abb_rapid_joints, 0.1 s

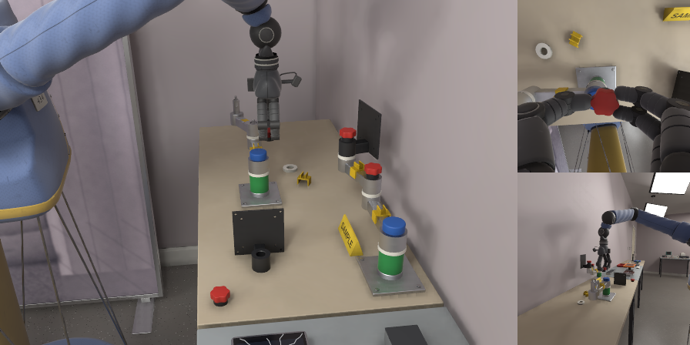R joints 122 25 -116 111 -72 22 -86, 706 -81 183, 0 -4 -100, -20 -98 4, 28, tips 0 -27 157, 15 24 160, -15 23 160. Torso joints 650. Base. Camera 447 -1354 712, 16 88 -44, 98 -19 -3
MoveAbsJ [121.5,24.9,-116.2,110.6,-71.6,21.6,-86.2], vmax, fine, tool0;
g_MoveTo 27.5;
Set_thumb [0.0,-26.5,157.4];
Set_index [15.2,23.5,159.6];
Set_middle [-15.2,23.5,159.8];
Set_torso [650.2];
Set_base [0.0,0.0,0.0];

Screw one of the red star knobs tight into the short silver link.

MoveAbsJ [121.5,20.1,-114.5,108.6,-71.2,23.1,-92.3], vmax, fine, tool0;
g_MoveTo 12.3;
Set_thumb [0.0,-11.5,150.4];
Set_index [15.2,9.5,153.4];
Set_middle [-15.2,8.9,153.2];
